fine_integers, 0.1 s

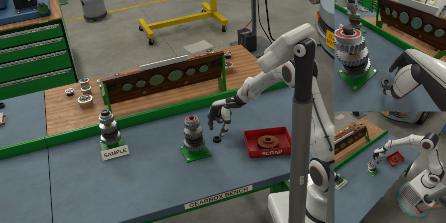R 651 299 63, -17 29 -94, 87 50 0, 34, tips 21 29 176, 22 105 178, 9 62 105, -14 57 94, -30 55 84. Base. Camera -1033 524 1249, 85 0 -53, -8 -99 -12
65070,29931,6328,-14181,-24522,-2479,3351,2121,2865,17631,2151,10468,17806,915,6223,10532,-1375,5688,9355,-2976,5540,8443,0,0,0

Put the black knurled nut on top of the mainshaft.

65038,29956,6213,-14196,-24536,-2473,3362,2145,2821,17636,2143,10472,17803,890,6222,10552,-1386,5730,9356,-2949,5539,8440,8,12,4
